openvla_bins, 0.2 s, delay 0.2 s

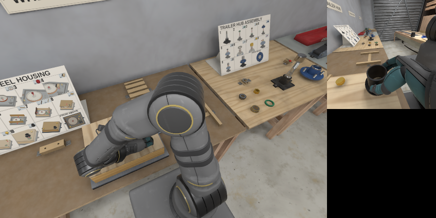R -87 109 609, 4 -14 99, 100 5 -3, 44, tips 13 10 104, 18 67 105, 3 67 105. Base. Camera 1484, 0 -63 -78

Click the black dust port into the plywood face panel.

129 128 129 128 128 128 92 128 126 129 128 129 128 128 128 128 128 128 128
